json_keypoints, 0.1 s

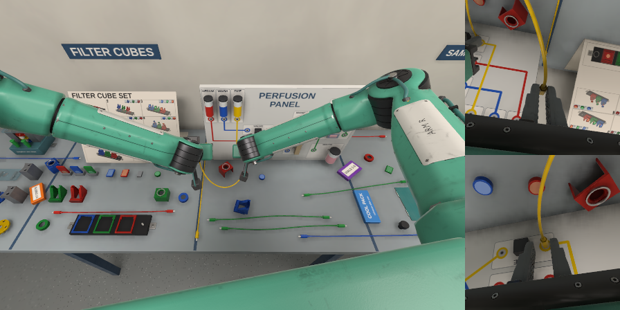R 659 -160 90, 56 -11 -82, 19 98 0, 22. L 617 21 204, 69 -12 -71, 17 99 0, 10. Base. Camera 132 -12 762, 62 -10 -78, -17 -99 0
{"right": {"points": [592.3, -146.7, 188.8, 655.1, -180.4, 90.0, 663.2, -138.8, 90.0]}, "left": {"points": [534.1, 35.9, 289.7, 619.9, 36.0, 204.4, 614.7, 6.2, 204.5]}, "base": [0.0, 0.0, 0.000]}

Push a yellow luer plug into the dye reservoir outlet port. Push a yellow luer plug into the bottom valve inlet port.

{"right": {"points": [562.4, -156.0, 213.4, 623.2, -193.1, 114.6, 633.5, -152.1, 114.6]}, "left": {"points": [525.3, 4.2, 303.4, 610.2, -0.5, 218.1, 606.8, -20.2, 218.1]}, "base": [0.1, 0.0, 0.000]}
